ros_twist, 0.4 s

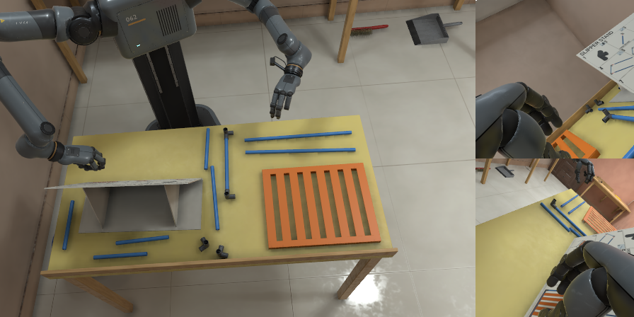R 378 -381 896, 1 1 -100, 28 96 1, 30, tips 17 23 124, 26 70 125, 6 70 125, -13 40 66. L 497 265 929, 45 -45 -77, -55 54 -64, 32, tips 17 -22 124, 26 -71 125, 6 -70 125, -13 -40 67. Base. Camera 1222 -150 2051, -48 17 -86, 43 90 -6

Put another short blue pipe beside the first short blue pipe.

right_twist: {linear: {x: -0.031, y: -0.231, z: 0.029}, angular: {x: 0.00, y: 0.00, z: 0.05}}
right_gripper: {position: 0.030}
right_thumb: {thumb_x: 0.000, thumb_y: 0.000, thumb_z: 0.000}
right_index: {index_x: 0.000, index_y: 0.000, index_z: 0.000}
right_middle: {middle_x: 0.000, middle_y: 0.000, middle_z: 0.000}
right_ring: {ring_x: 0.000, ring_y: 0.000, ring_z: 0.000}
left_twist: {linear: {x: 0.000, y: 0.000, z: 0.000}, angular: {x: 0.00, y: 0.00, z: 0.00}}
left_gripper: {position: 0.032}
left_thumb: {thumb_x: 0.000, thumb_y: 0.000, thumb_z: 0.000}
left_index: {index_x: 0.000, index_y: 0.000, index_z: 0.000}
left_middle: {middle_x: 0.000, middle_y: 0.000, middle_z: 0.000}
left_ring: {ring_x: 0.000, ring_y: 0.000, ring_z: 0.000}
cmd_vel: {linear: {x: 0.000, y: 0.000}, angular: {z: 0.000}}
